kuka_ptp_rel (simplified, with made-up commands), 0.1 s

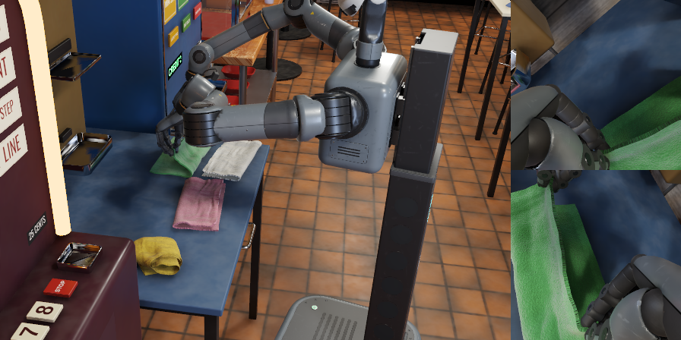R joints 102 53 -126 72 -40 44 145, 626 -167 853, -22 -23 -95, 64 70 -32, 0, tips 13 41 123, 24 52 125, 6 48 125, -13 48 121. L joints 76 44 -83 105 51 -79 96, 598 31 850, -11 -2 -99, -97 -23 11, 0, tips 16 -41 124, 24 -54 125, 6 -52 125, -13 -48 121. Torso joints 572. Base. Camera -198 1521 1705, 29 -83 -48, -94 -35 3

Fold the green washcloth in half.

R: PTP_REL {A1 -0.93, A2 -1.34, A3 0.29, A4 -2.14, A5 0.66, A6 0.36, A7 -0.48}
R: GRIP(0.3)
L: PTP_REL {A1 0.37, A2 -0.21, A3 -0.55, A4 -1.43, A5 0.84, A6 1.06, A7 -0.75}
SET_torso({t1 1.0})
